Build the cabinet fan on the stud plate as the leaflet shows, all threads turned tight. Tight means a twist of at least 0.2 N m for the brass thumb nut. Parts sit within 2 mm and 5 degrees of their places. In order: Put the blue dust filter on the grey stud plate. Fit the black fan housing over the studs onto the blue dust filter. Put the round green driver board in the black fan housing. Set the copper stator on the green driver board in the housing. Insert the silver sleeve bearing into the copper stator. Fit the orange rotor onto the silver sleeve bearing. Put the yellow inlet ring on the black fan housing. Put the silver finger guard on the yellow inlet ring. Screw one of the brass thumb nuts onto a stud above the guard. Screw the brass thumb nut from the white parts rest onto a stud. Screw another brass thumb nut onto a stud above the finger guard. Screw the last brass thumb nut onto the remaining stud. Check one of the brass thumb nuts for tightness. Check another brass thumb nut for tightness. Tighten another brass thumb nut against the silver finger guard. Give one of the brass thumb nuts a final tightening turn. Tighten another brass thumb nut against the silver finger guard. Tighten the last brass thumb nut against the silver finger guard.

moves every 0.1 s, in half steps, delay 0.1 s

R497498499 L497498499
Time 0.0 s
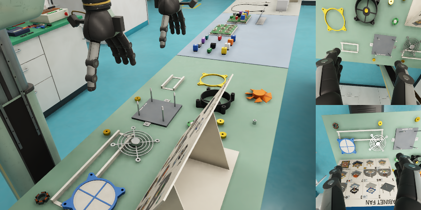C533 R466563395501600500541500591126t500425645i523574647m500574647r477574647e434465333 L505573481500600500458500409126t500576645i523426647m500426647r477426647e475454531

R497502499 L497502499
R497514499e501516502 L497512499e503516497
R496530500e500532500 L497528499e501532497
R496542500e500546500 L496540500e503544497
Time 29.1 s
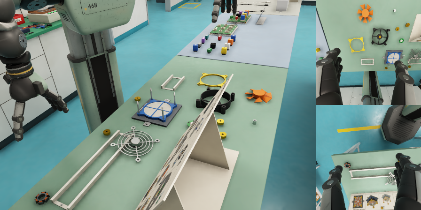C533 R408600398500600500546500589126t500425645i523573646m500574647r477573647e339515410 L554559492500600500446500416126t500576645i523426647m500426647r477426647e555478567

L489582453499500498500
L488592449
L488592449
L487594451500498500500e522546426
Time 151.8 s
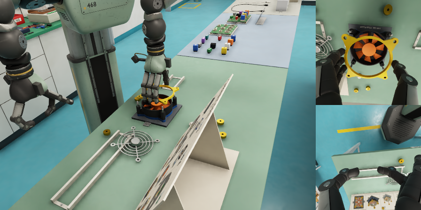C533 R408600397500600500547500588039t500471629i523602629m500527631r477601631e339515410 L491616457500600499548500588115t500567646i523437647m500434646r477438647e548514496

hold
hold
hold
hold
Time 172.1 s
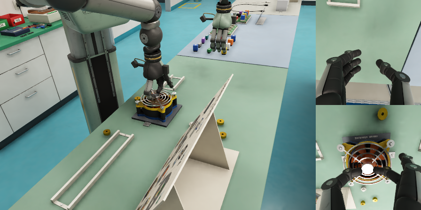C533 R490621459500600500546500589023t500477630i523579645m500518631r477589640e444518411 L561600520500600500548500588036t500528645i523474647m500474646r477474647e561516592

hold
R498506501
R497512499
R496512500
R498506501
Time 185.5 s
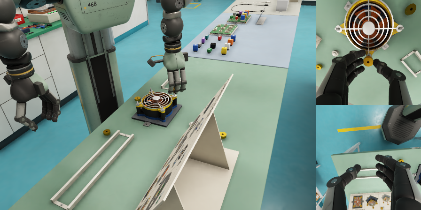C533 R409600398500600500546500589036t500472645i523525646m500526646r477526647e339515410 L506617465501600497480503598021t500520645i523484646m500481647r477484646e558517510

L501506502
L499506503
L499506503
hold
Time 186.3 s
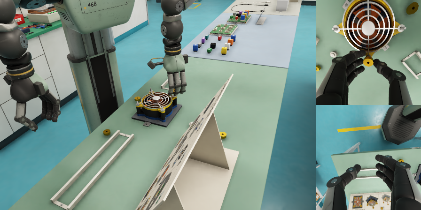C533 R408600398500600500546500589036t500472645i523525646m500526646r477526647e339515410 L506619465501600497480503598021t500520645i523484646m500481647r477484646e558518510

L501502504498484501500t500492497i500503499m500506498r500503499
L499506503500472500500t500486495i500506498m500509497r500506498
L499506503500470500500t500484494i500507498m500511497r500507498
L501506502500478500500t500486494i500505498
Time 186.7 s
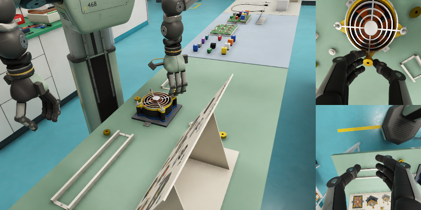C533 R409600398500600500546500589036t500472645i523525646m500526646r477526647e339515410 L506620465501600497469503595019t500518645i523487646m500481647r477487645e558519510

L503504501500500500500t500488495m500512496
L503502501500530500500t500490497i500500499r500501500
L503502501499566498500t500492497i500499500m500512496r500499500e496488495
L502502499499598498500i500498501
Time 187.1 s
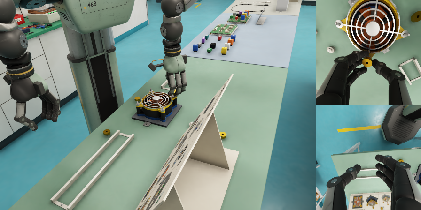C533 R408600398500600500546500589036t500472645i523525646m500526646r477526647e339515410 L506620465501600497470503595018t500516644i523492644m500480647r477491644e558520510

L502502499497612499500t500493497e497480497
L502500499498614501500m500511497r500499501
L500500500498614501500
L500500500498614501500t500491497
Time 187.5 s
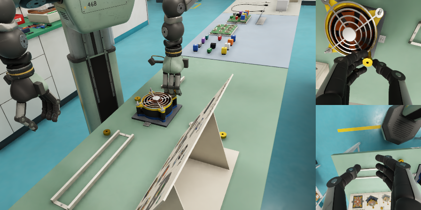C533 R409600398500600500546500589036t500472645i523525646m500526646r477526647e339514410 L506621465499600497545503589019t500517644i523490645m500481647r477490644e558516510

L500498500499614503500e497480497
L500500500499614503500
L500500500498612501500e491478489
L500498500498612501500t500493498
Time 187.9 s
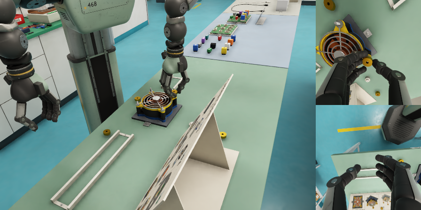C533 R409600398500600500546500589036t500472645i523525646m500526646r477526647e339515410 L506621465496600500597504525019t500517644i523490645m500480647r477490645e557513509

L498498501498614501500e484476481
L498500501498614501500t500493498m500510497
L498498501497612499500t500493498r500499500
L498498501497612499500t500494498i500499501m500509497e478474479
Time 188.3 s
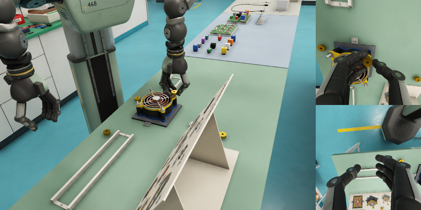C533 R408600398500600500546500589036t500472645i523525646m500526646r477526647e339515410 L506621464497600503583504444019t500518645i523490645m500481647r477490645e554508505

L498500501497612499500m500508497
L498500501498614501500t500495498i500498500r500499500
L499498503498612501500t500496499i500499500e477474481
L499498503497614499500m500510497
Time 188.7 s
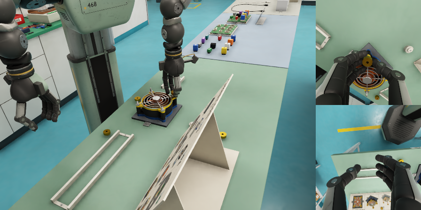C533 R408600398500600500546500589036t500472645i523525646m500526646r477526647e339515410 L506621464500600504514504401020t500517645i523489645m500480647r477489645e550503501

L499500503497612499500t500495498m500511497e492496490
L501498502498614501500t500494498
L501498502498614501500
L501500502497614499500e500502500
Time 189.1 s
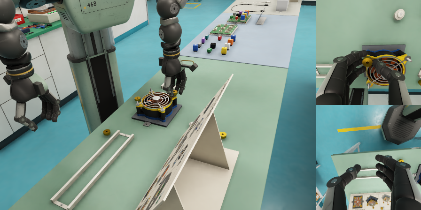C533 R408600398500600500546500589036t500472645i523525646m500526646r477526647e339515410 L506621465503600503435504424019t500518645i523488645m500480647r477488645e547499499

L501500502497614499500
L503500501498612501500m500510497e515514511
L503498501498614501500e524528516
L503500501498612501500
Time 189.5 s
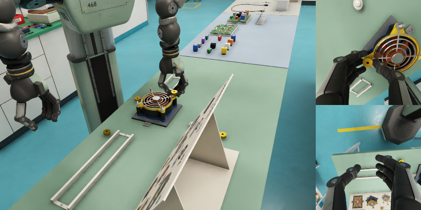C533 R408600398500600500546500589036t500472645i523525646m500526646r477526647e339515410 L506621465504600500400504498019t500518645i523488645m500481647r477488645e547500500

L503500501496614500500
L502498499497606499500
L500498500498564501500
L500500500498522501500
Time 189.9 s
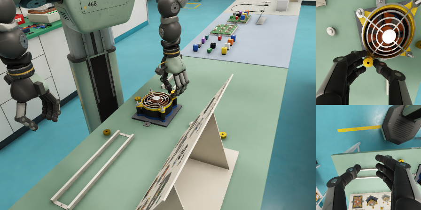C533 R409600398500600500546500589036t500472645i523525646m500526646r477526647e339515410 L506621465503600497432504573019t500519645i523488645m500482647r477488645e549500501

hold
hold
L500498500500496500500t500494498i500501500m500506498
L501498502500490500500t500498499i500501500m500502499
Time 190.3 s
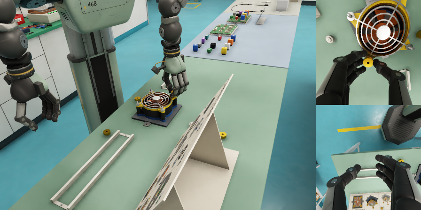C533 R409600398500600500546500589036t500472645i523525646m500526646r477526647e339514410 L506621465502600497439504579019t500519645i523488645m500482647r477488645e549499502

L501500502500480500500t500501500i500499500m500499500
L501500502500464500500r500499500
L501498502500432500500t500501500i500498500m500499500r500498500
L499498503500404500500t500501500i500498500m500499500
